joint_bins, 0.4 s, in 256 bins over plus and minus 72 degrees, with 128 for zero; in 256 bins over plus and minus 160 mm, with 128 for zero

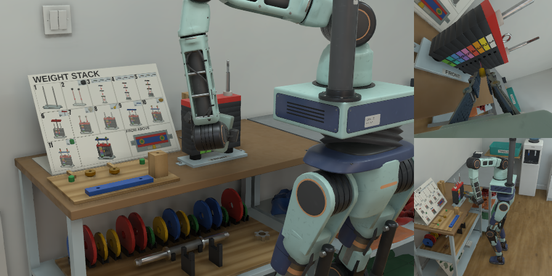R joints -60 70 7 119 -74 83 111, 353 112 106, 69 -70 -18, 0 -26 97, 18. Torso joints 429. Base. Camera -852 1012 502, 79 -55 -27, -57 -82 0

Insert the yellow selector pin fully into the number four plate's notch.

131 128 124 125 124 126 123 0 128 128 128 128
